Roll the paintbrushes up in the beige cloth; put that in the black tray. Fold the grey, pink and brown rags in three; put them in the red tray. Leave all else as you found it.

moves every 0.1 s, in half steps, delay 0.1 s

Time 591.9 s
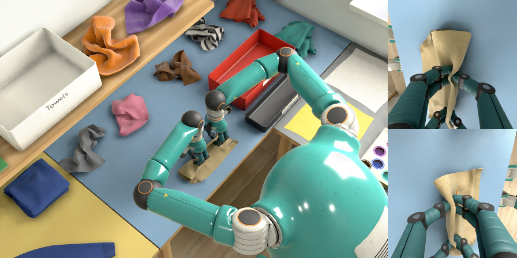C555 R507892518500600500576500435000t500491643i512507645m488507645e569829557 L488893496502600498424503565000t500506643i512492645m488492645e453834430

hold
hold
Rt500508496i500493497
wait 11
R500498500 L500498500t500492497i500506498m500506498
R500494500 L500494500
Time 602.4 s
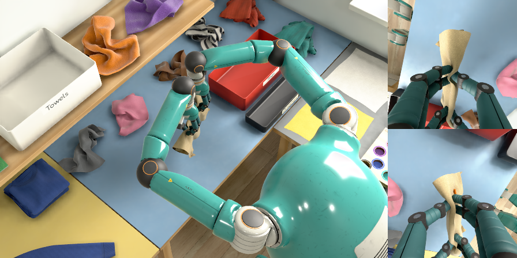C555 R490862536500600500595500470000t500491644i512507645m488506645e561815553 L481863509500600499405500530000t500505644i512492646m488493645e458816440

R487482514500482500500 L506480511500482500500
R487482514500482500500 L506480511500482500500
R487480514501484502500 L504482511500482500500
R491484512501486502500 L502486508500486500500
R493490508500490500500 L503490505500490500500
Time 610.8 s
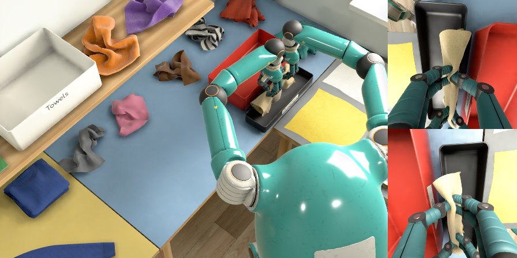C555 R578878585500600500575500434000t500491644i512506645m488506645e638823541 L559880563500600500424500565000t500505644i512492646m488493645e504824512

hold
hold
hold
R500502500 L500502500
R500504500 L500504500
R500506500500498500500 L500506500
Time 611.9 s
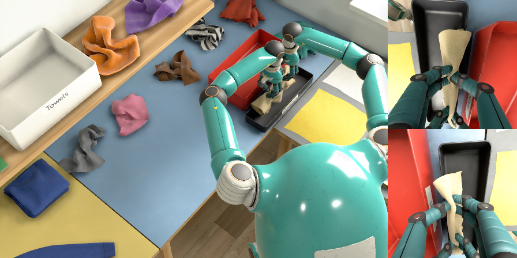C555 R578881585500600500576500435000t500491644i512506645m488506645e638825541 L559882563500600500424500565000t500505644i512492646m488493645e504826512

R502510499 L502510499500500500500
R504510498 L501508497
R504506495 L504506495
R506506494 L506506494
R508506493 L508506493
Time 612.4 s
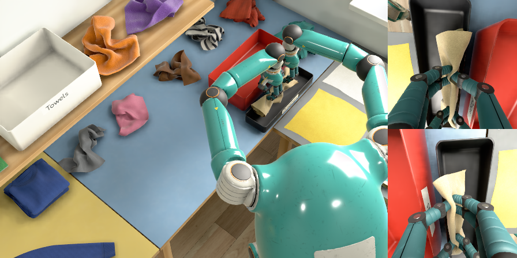C555 R578883584500600500576500435000t500491644i512506645m488506645e639826541 L560885562500600500425500566000t500505644i512492646m488493645e504827512

R509506495 L506506494
R506504494 L506506494
R506504494 L508506493
R508506493 L508504493
R508506493 L508504493
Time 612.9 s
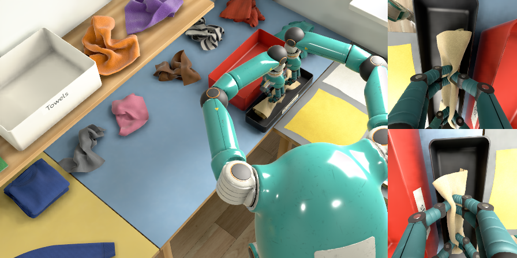C555 R580885582500600500576500435000t500491644i512507645m488506645e642827541 L561886560500600500425500566000t500505644i512492646m488493645e505828512

R508504493 L508504493
R508504493 L508504493
R508504493 L508504493
R508504493 L508504493
R508502493 L508504493
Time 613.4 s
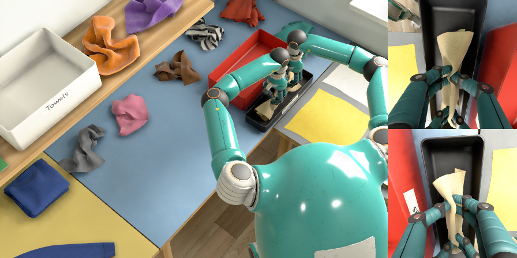C555 R582886580500600500576500435000t500491644i512507645m488506645e645827541 L563887559500600500425500566000t500505644i512492646m488493645e505829512

R508502493 L508504493
R509504495 L508504493
R508504493 L508504493
R506504494 L506504494
R504502495 L504502495
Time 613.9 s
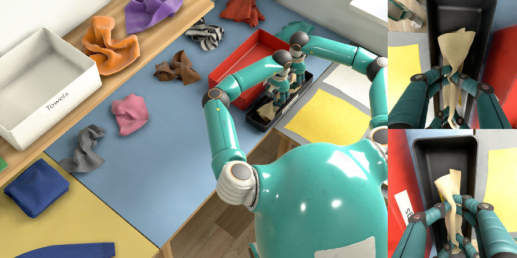C555 R584887579500600500576500435000t500492644i512507645m488506645e648828540 L566888557500600500425500566000t500505644i512492646m488493645e506829512

hold
hold
hold
hold
hold
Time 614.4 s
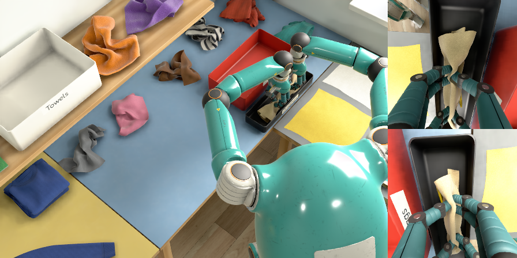C555 R585887578500600500576500435000t500492644i512507645m488506645e648828540 L566888556500600500425500566000t500505644i512492646m488493645e506829512

hold
hold
hold
hold
hold
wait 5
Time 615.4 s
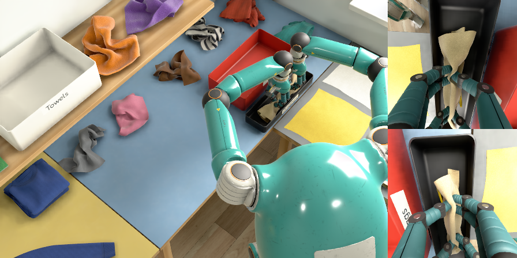C555 R585887578500600500576500435000t500492644i512506645m488506645e648828540 L566888556500600500425500566000t500505644i512492646m488493645e506829512

hold
hold
hold
hold
hold
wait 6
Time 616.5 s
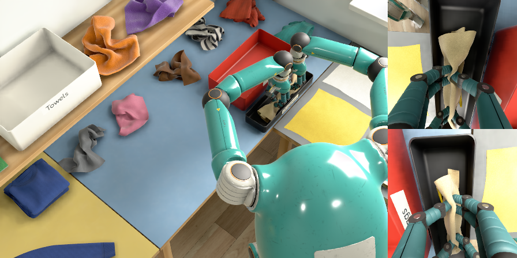C555 R585887578500600500576500435000t500492644i512506645m488506645e648828540 L566888556500600500425500566000t500505644i512492646m488493645e506829512

hold
hold
hold
hold
hold
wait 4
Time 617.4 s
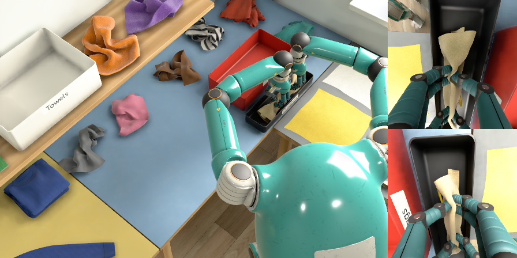C555 R585887578500600500576500435000t500492644i512506645m488506645e648828540 L566888556500600500425500566000t500505644i512492646m488493645e506829512

hold
hold
hold
hold
hold
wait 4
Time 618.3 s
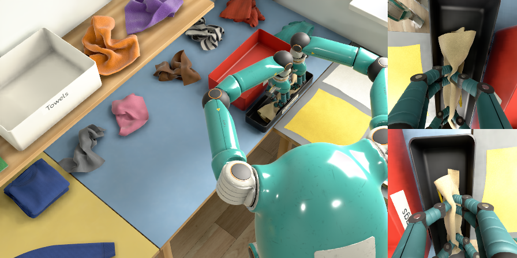C555 R585887578500600500576500435000t500492644i512506645m488506645e648828540 L566888556500600500425500566000t500505644i512492646m488493645e506829512

hold
hold
hold
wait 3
R500498500 L500498500
R500496500 L500496500
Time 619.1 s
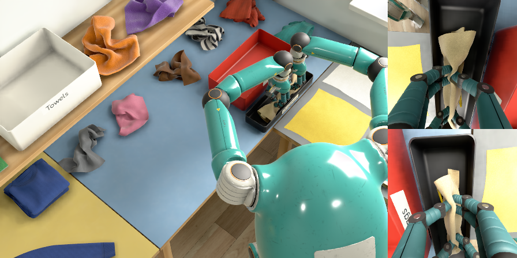C555 R585887578500600500576500435000t500492644i512506645m488506645e648828540 L566888556500600500425500566000t500505644i512492646m488493645e506829512

R501492502 L500492500
R501488502 L500488500
R500486500 L500486500
R500488500 L500488500
R498488501 L498488501
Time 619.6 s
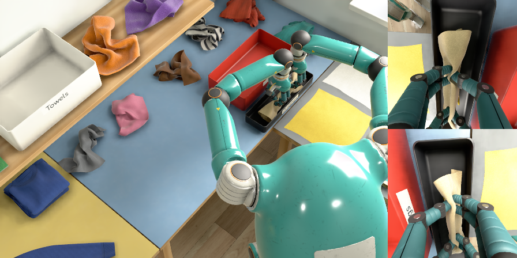C555 R585884578500600500576500435000t500492644i512506645m488506645e648826540 L566886556500600500425500566000t500505644i512492646m488493645e506828512

R498488501 L498488501
R498488501 L498488501
R500488500 L500488500
R501488502 L500488500
R501488502 L500488500
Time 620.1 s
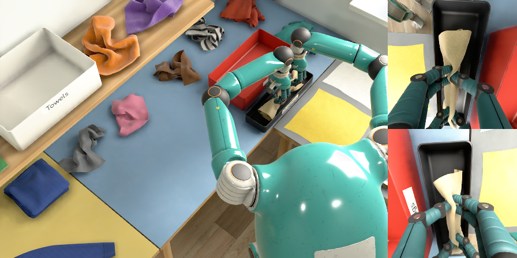C555 R585881579500600500576500435000t500492644i512506645m488506645e648825540 L566882557500600500425500566000t500505644i512492646m488493645e506826512

R498488501 L500488500
R498488501 L500488500
R500490500 L500490500
R500492500 L498494501
hold
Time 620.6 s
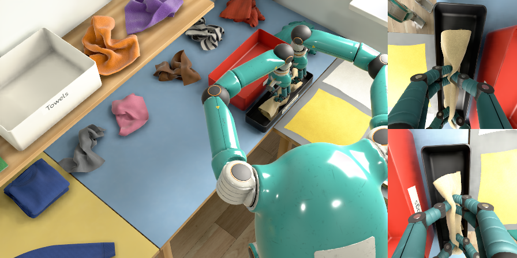C555 R585878579500600500576500435000t500492644i512506645m488506645e648823540 L566880557500600500425500566000t500505644i512492646m488493645e506825512

L500498500
hold
hold
hold
hold
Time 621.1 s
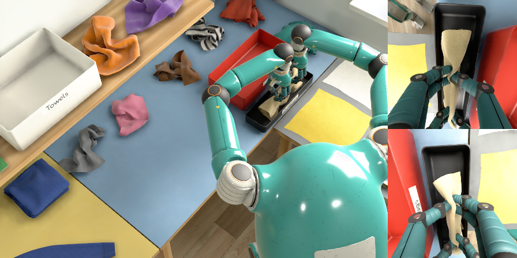C555 R584878579500600500576500435000t500492644i512506645m488506645e648823540 L566879557500600500425500566000t500505644i512492646m488493645e506824512

hold
hold
hold
hold
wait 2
R499492498 L499492498
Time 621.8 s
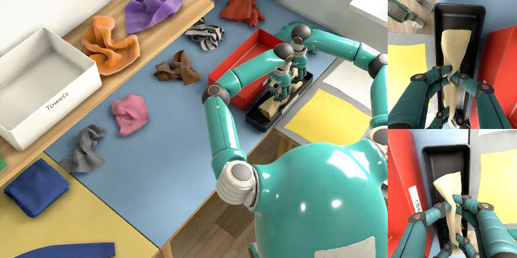C555 R584878579500600500576500435000t500492644i512506645m488506645e648823540 L566880557500600500425500566000t500505644i512492646m488493645e506824512

R496482497 L496484497
R494470497 L494472497
R492464493 L492464493
R492462493 L492460493
R492464493 L492462493501498497500
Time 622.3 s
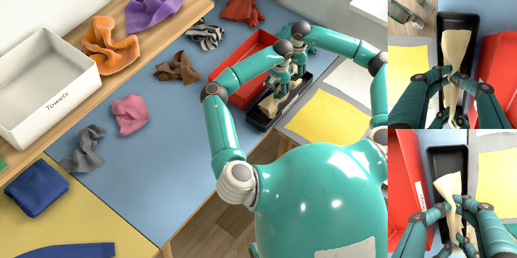C555 R583871577500600500576500435000t500492644i512506645m488506645e647820540 L564872556500600500425500566000t500505644i512492646m488493645e504820512

R489470488499502498500 L489470488498498496500
R483478482496502497500 L481480483496500497500
R478488476494500494500 L479488478495500496500
R474496473493500492500 L474496473494500494500
R471498472493500492500 L470500471493500492500
